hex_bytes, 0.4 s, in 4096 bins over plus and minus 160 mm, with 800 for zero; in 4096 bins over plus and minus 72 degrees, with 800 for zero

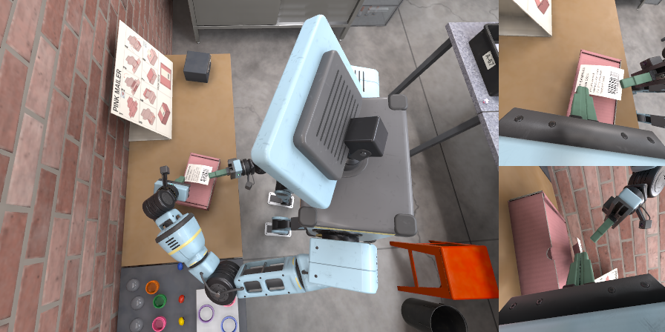R -97 983 252, -97 0 -26, 0 -100 -1, 0. L -206 943 223, 12 81 57, 98 -1 -19, 0. Base. Camera 1092, 5 96 29, 100 -6 0

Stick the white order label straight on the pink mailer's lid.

7FC7C17D280680D7F5FFB8558308F8800800800FFE800800800
